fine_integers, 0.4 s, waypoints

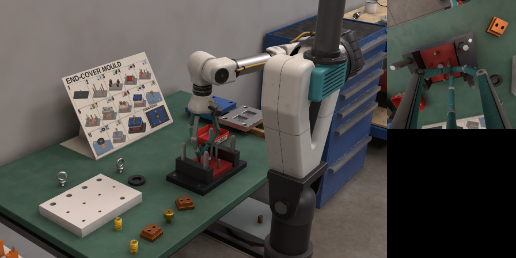R 445 -228 941, 0 -1 -100, 72 70 0, 3, tips 0 -7 199, 7 4 199, -8 4 199. Base. Camera -454 1026 1735, 54 -73 -42, -80 -60 3
44496,-22756,94131,12223,28868,-63,312,0,-722,19900,676,419,19903,-758,429,19928,0,0,0

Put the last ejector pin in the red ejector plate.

44494,-22731,93083,12222,28867,-74,0,0,106,19606,-490,-121,19414,521,-398,19359,6,2,1
